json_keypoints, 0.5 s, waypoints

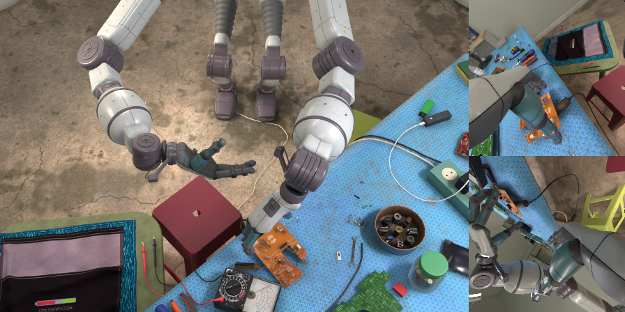R 887 -3 138, -1 84 55, -2 55 -84, 119, tips 22 -14 152, 30 130 153, 5 130 155. L 1067 94 64, -9 10 -99, -66 74 14, 118, tips 21 11 153, 30 -127 154, 6 -127 155. Camera 1746 44 1397, -56 -3 -83, -6 100 0
{"right": {"points": [888.6, -103.5, 72.4, 888.1, -41.4, 196.3, 885.9, 34.9, 80.2], "thumb": [21.8, -13.9, 151.8], "index": [29.8, 129.8, 153.5], "middle": [5.5, 130.1, 154.7]}, "left": {"points": [1077.7, 82.0, 182.8, 1021.6, 145.3, 73.2, 1112.7, 43.4, 54.6], "thumb": [21.2, 11.2, 152.7], "index": [30.0, -127.1, 154.3], "middle": [6.1, -127.3, 154.6]}}

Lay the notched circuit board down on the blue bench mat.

{"right": {"points": [888.8, -103.6, 72.2, 888.3, -41.5, 196.2, 886.0, 34.8, 80.0], "thumb": [21.8, -14.0, 152.0], "index": [29.5, 129.7, 153.8], "middle": [5.5, 130.4, 154.6]}, "left": {"points": [1085.7, 86.9, 161.0, 1029.9, 148.8, 50.5, 1121.1, 46.7, 33.4], "thumb": [20.9, 10.9, 152.8], "index": [30.1, -126.8, 154.4], "middle": [6.1, -126.9, 154.7]}}
